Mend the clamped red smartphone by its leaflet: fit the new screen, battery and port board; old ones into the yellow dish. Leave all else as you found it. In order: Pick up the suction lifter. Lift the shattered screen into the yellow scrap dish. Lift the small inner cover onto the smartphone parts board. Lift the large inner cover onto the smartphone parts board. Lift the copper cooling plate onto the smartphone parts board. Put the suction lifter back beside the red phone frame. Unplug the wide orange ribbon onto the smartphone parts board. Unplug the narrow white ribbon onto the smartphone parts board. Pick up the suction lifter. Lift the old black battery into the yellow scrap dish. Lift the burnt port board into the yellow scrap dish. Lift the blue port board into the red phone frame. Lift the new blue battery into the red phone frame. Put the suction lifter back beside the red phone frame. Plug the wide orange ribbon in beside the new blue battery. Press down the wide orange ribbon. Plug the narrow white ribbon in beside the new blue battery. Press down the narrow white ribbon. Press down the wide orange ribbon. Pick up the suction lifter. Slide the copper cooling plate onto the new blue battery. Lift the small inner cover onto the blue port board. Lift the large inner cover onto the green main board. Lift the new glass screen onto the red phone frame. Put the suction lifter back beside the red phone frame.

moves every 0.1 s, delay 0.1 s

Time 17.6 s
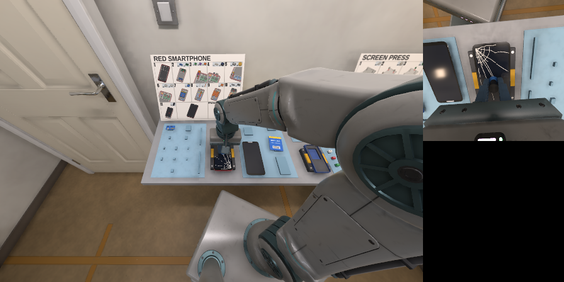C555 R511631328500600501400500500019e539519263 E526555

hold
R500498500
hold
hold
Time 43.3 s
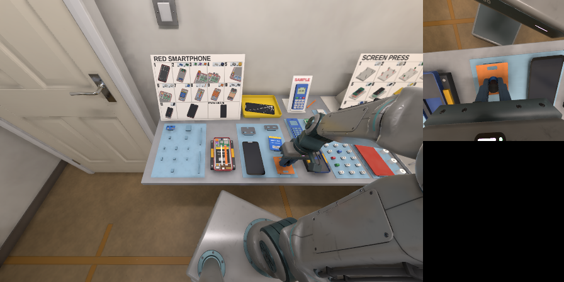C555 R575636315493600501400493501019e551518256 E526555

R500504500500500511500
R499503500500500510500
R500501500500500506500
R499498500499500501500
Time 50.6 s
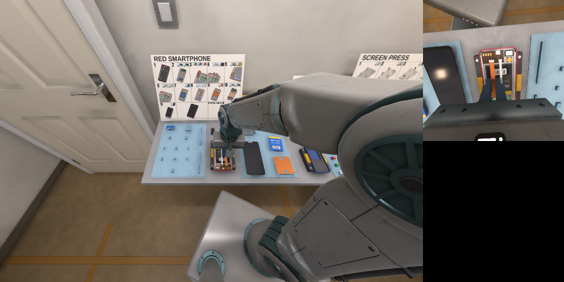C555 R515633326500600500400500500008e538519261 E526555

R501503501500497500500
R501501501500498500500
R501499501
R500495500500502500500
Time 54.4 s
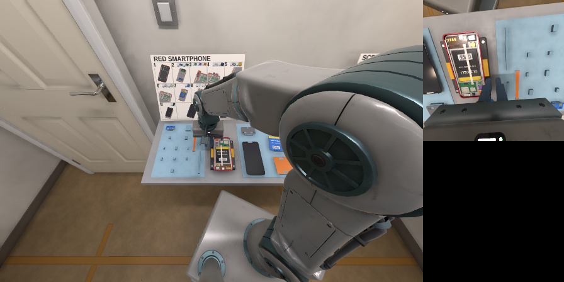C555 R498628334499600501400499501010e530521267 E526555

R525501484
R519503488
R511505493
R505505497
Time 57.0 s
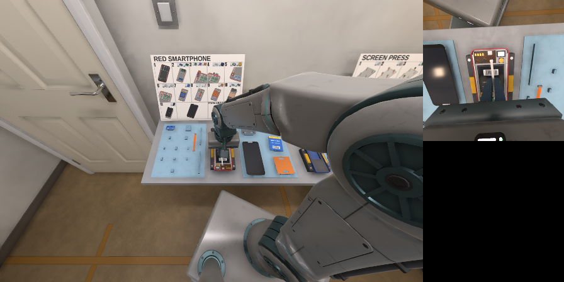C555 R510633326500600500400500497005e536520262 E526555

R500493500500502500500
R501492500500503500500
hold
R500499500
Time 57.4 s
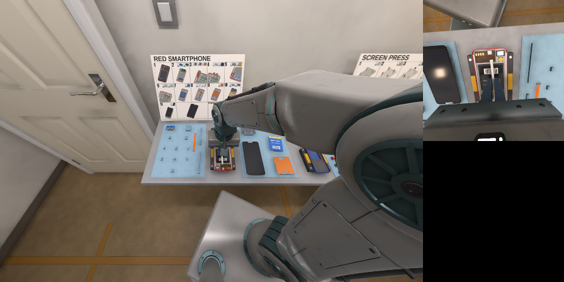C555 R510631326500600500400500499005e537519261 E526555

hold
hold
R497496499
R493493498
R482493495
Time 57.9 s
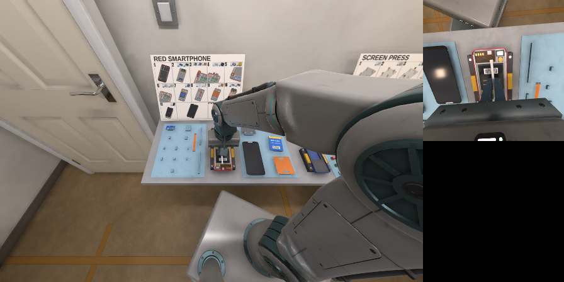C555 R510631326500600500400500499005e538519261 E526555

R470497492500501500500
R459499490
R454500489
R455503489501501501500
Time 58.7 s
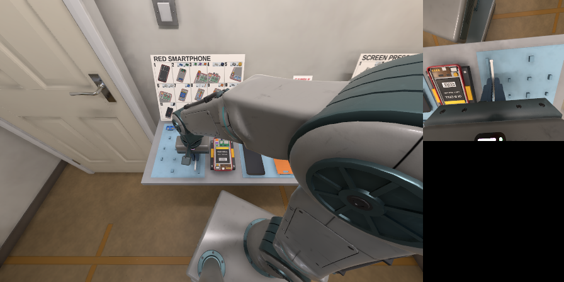C555 R482632319500600501400500501005e527521263 E526555

R497514499
R500510500
R501506500500500500509
hold
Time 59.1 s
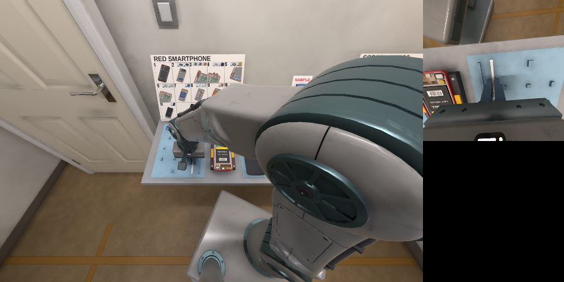C555 R479638318500600501400500501005e523523266 E526555

hold
hold
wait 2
R500494500
R501486502500500500522
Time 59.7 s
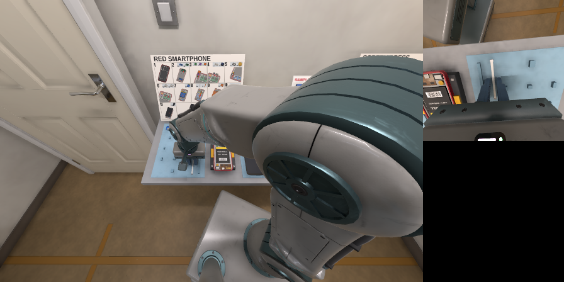C555 R479638318500600501400500501014e522523266 E526555

R506478511
R512475523
R519482536
R524491546
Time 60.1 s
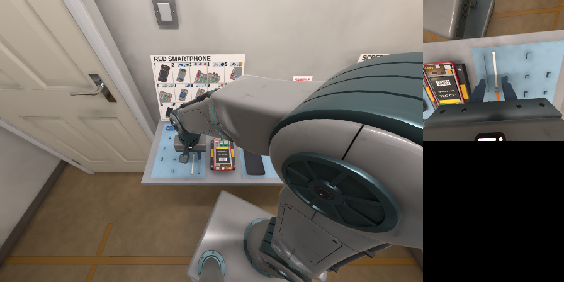C555 R482631323500600501400500501036e526522265 E526555

R526498551
R526499552
R524500547500500500500
R522500541
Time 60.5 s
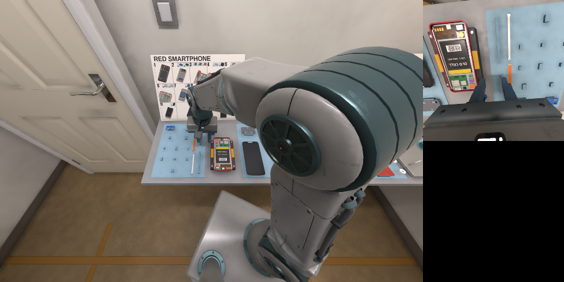C555 R492628343500600501400500501036e524525274 E526555

R518501533e494510519
R514501526
R508503515
R504505508
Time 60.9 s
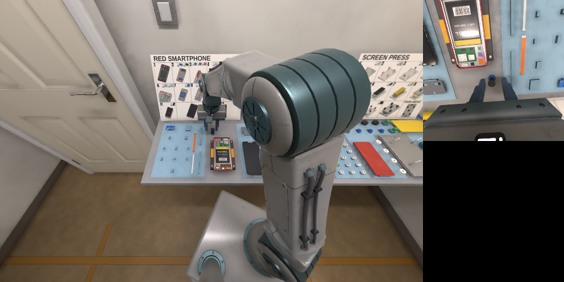C555 R500628358500600500400500501036e522528283 E526555

hold
hold
hold
hold
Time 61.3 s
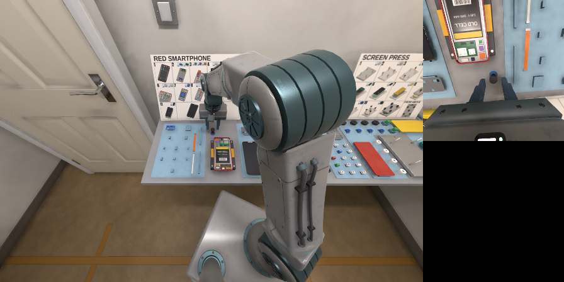C555 R501630360500600501400500501036e522529284 E526555

R500508500
R500515499
R500518499
R501516500
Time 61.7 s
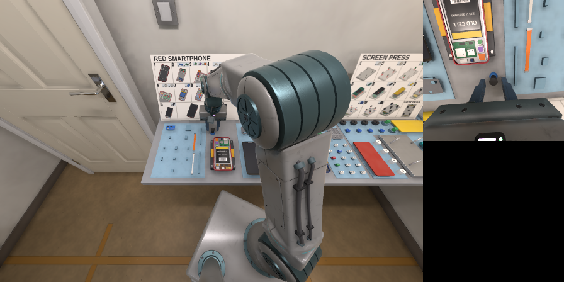C555 R501633360500600501400500501036e521530285 E526555

R501512500
R500507500
hold
hold
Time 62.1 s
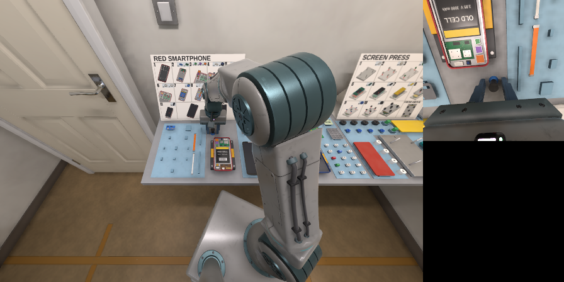C555 R501638359500600501400500501036e520531287 E526555

R500500500500500500465
hold
hold
hold
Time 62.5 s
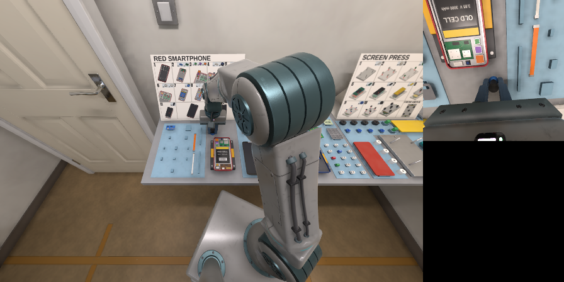C555 R501638359500600501400500501019e520531288 E526555

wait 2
R501494500
R501486498
R503476491
R506472481
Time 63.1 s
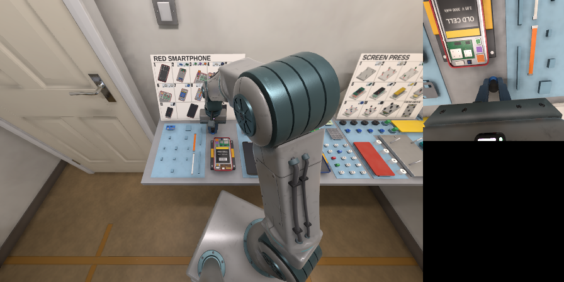C555 R501636359500600501400500501019e521531286 E526555

R511478465
R515488452
R516496448
R515499451
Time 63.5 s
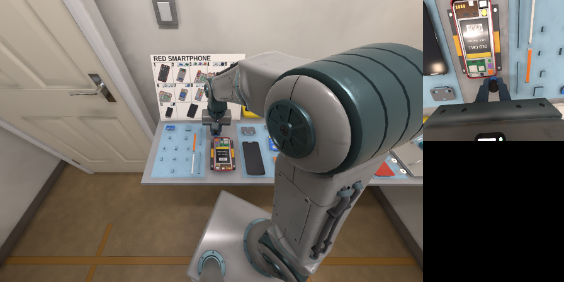C555 R505627346500600501400500501019e529523273 E526555

R513502458
R511503466
R507508479
R502512491
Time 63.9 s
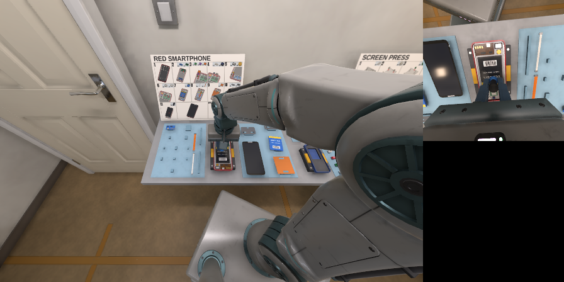C555 R510627328500600501400500501019e539519260 E526555

R500511498
R500507500
R501505500
R500504500
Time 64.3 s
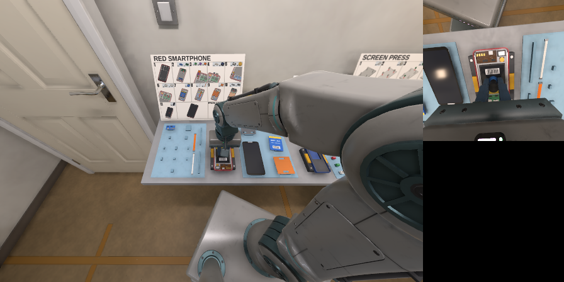C555 R511631326500600501400500501019e538519261 E526555

R500503500
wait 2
R500502500
R500500500
R500498500
R500497500
R500493500
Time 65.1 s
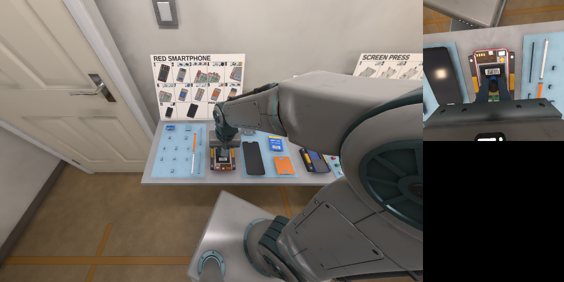C555 R511631326500600501400500501019e538519261 E526555

R500491500
R500493500
hold
hold
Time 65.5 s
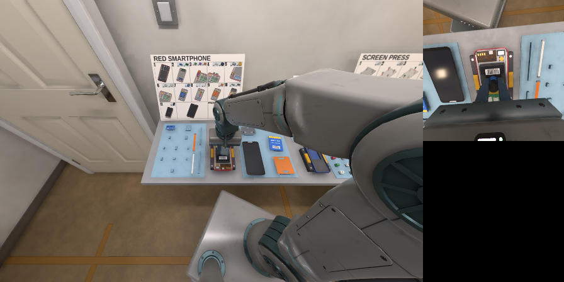C555 R511629326500600501400500501019e539519259 E526555

hold
R503495501
R506490503
R517488510
R528490517
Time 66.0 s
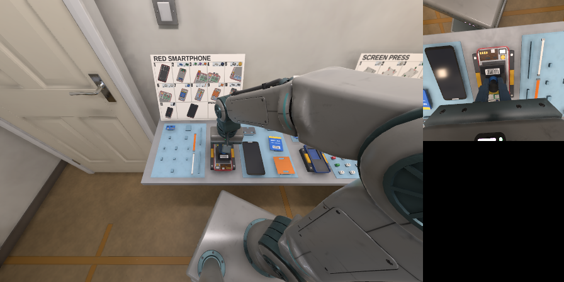C555 R513626327500600501400500501019e540519259 E526555

R537494524
R542498528
R543500532
R543500535
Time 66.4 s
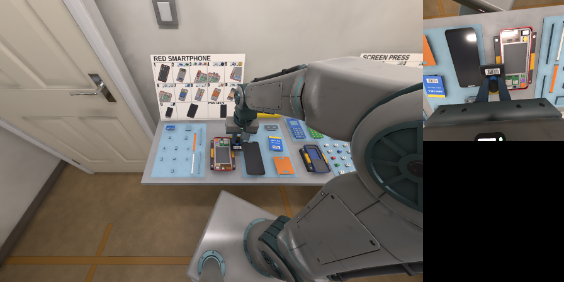C555 R529624337500600501400500501019e541519261 E526555

R541500537e490507530
R538500538
R535500540
R534500543500500500500
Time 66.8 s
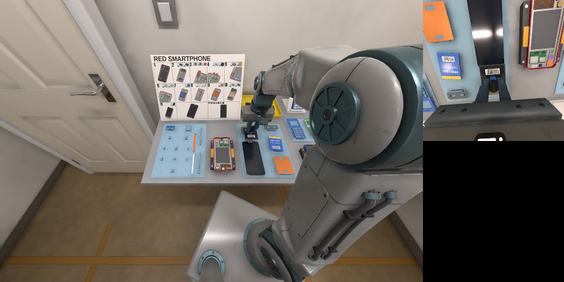C555 R545624352500600500400500501019e538522274 E526555

R532500545
R529500546
R527500547
R525500548
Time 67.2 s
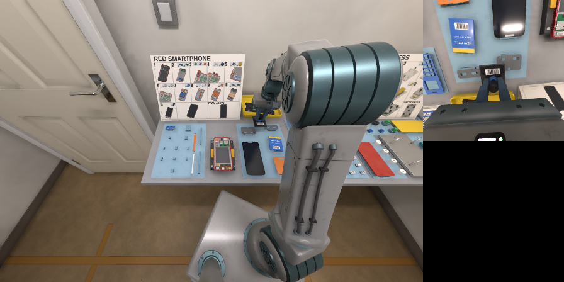C555 R559624371500600500400500501019e538529291 E526555

R522500549e504529542
R519500548
R514501544
R512503538
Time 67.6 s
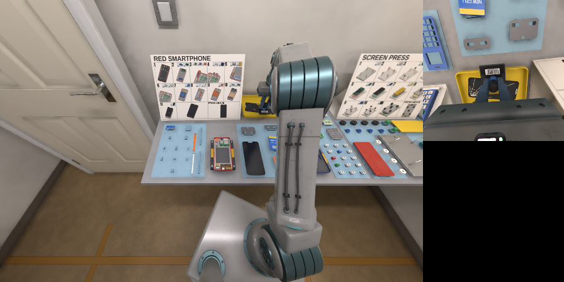C555 R568624391500600500400500501019e540541309 E526555

R508507529
R505510521
R503510511
R501508504
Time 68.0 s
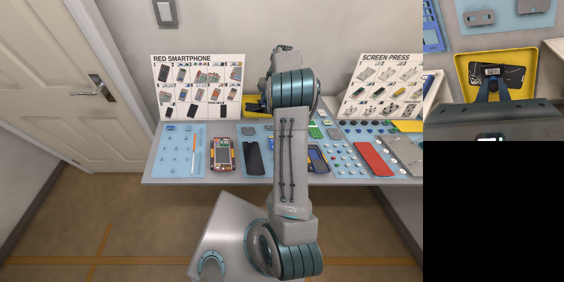C555 R571627402500600500400500501019e544552319 E526555

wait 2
R500500500
hold
R500501500
R500505500
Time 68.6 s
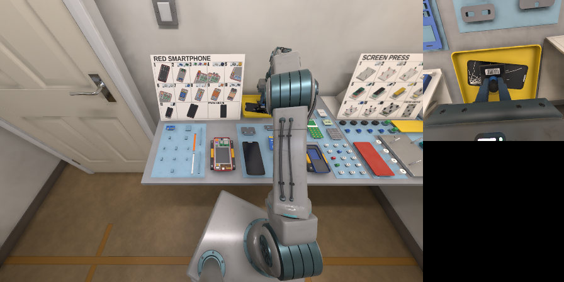C555 R571629403500600500400500501019e544553321 E526555

R500510500
R500513500
R500513500
R500510500
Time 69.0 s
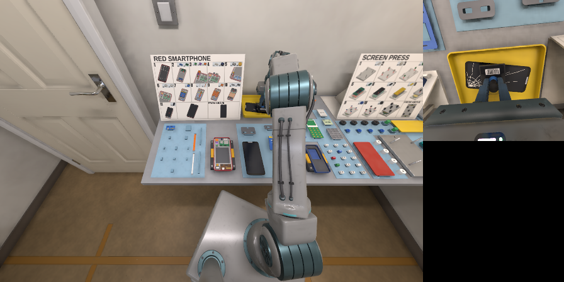C555 R571633403500600500400500501019e544554321 E526555

R500507500
R500506500
R500505499500500499500
R500505500500500495500
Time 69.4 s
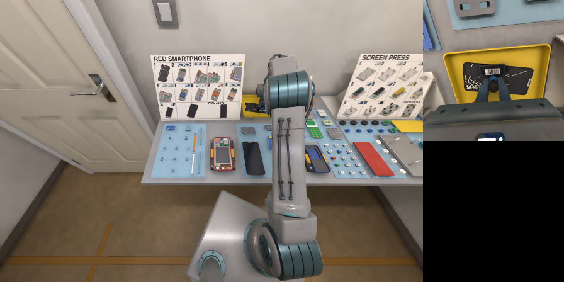C555 R571636403500600501400500501019e544555322 E526555

R499505500499500491500
R499505500499500489500
R499505499499500489500
R499505499500500490500
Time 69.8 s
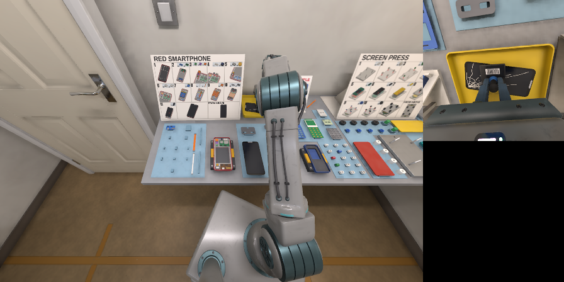C555 R571635403512599501401512501019e540555322 E526555

R499504499500500490500
R499501500
R499498500499500499500
R501495500499500508500
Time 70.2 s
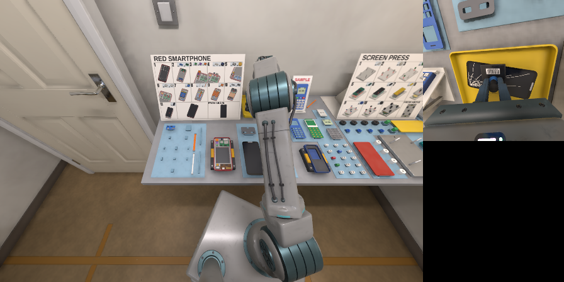C555 R570635403523597501403523501019e534555321 E526555

R502492500500500513500
R502493500500500511500
hold
R499499500
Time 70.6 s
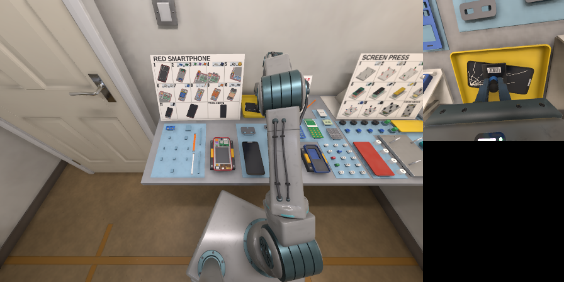C555 R571633403510600500400510501019e540554321 E526555

hold
hold
hold
R500494499
R500487497
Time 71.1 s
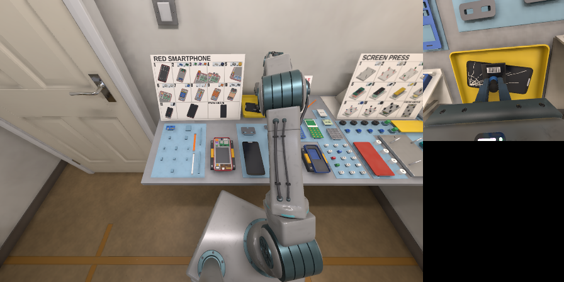C555 R571633403510600500400510501019e540554321 E526555

R498482484
R495483470500500501500e491473474
R491487456
R488494448500500501500
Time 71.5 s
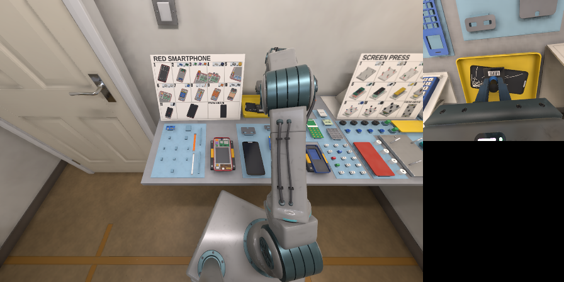C555 R570627397509600500400509501019e539547315 E526555

R485499445500500502500
R482500445
R480500446499500501500
R478499447499501501500
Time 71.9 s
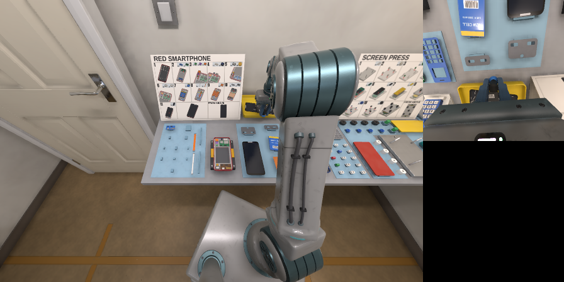C555 R563625375507600501400507501019e536532296 E526555

R476499448499501502500
R473500450499500502500
R470500451
R468500452499500501500
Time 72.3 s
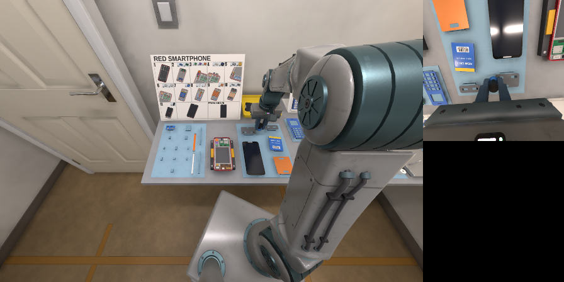C555 R553625353505600501400505501019e538523277 E526555

R466499454500500502500
R464499456
R462500458499500502500
R461500459
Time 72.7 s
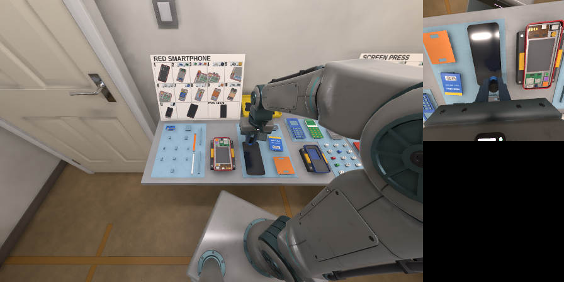C555 R538625334503600501400503501019e544519259 E526555

R460500462499500502500
R462501466
R467505473
R474510480500500501500
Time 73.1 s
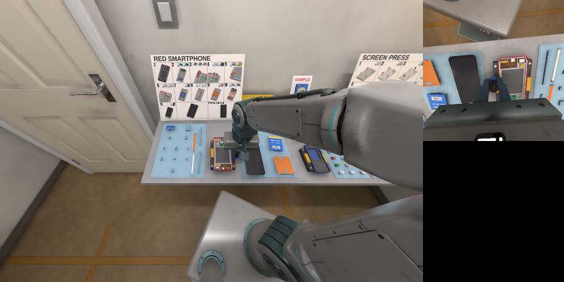C555 R522625318501600501400501501019e549518250 E526555

R484514489
R494515496
R499511500
R500507500
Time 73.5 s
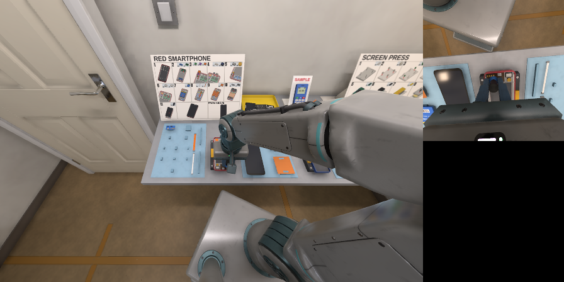C555 R515631312500600501400500501019e547518250 E526555

R500504500
R500504500
hold
hold
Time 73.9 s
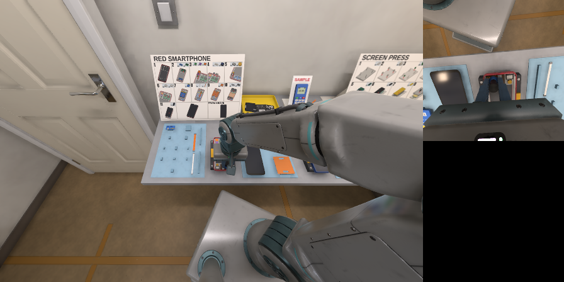C555 R515632312500600501400500501019e546518252 E526555

R500502501
R500500501
R500498500
R500497500
R500493500
R500491500
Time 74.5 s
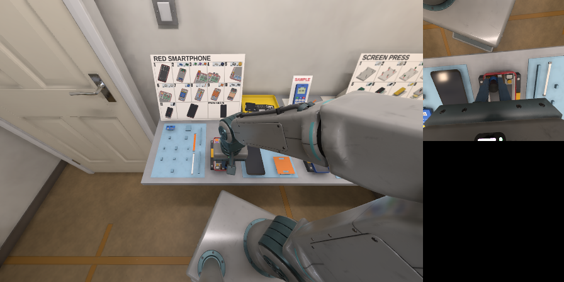C555 R515632312500600501400500501019e546518251 E526555

R501493500
hold
hold
hold
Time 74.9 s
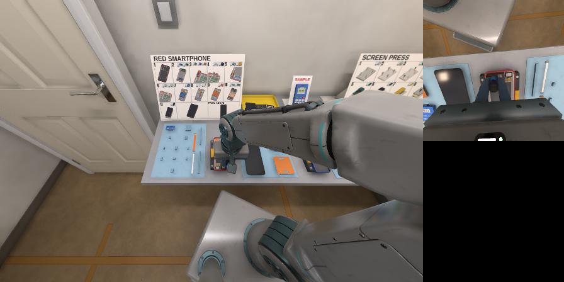C555 R515629312500600501400500501019e548518249 E526555

R502495502
R505490505
R515488515
R526491525
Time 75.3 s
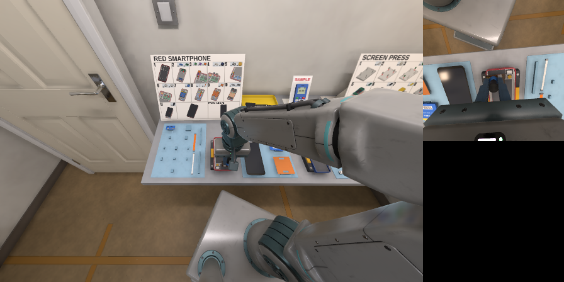C555 R516627314500600501400500501019e549518249 E526555

R534495535
R538498540
R538500543
R537500545
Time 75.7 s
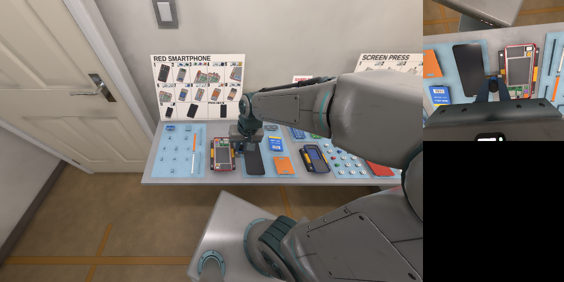C555 R531625328500600500400500501019e546518254 E526555

R535500546e480507537
R534500546
R532500547
R532500548
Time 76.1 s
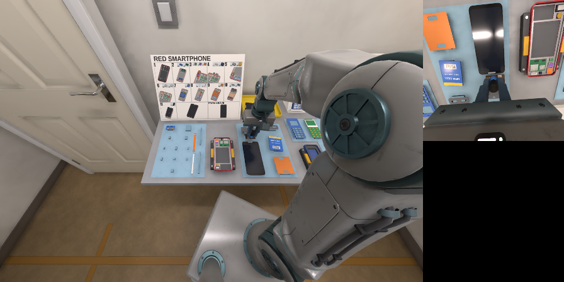C555 R546625347500600500400500501019e539521269 E526555

R530500550
R527500550
R526501551
R525501552e501527546
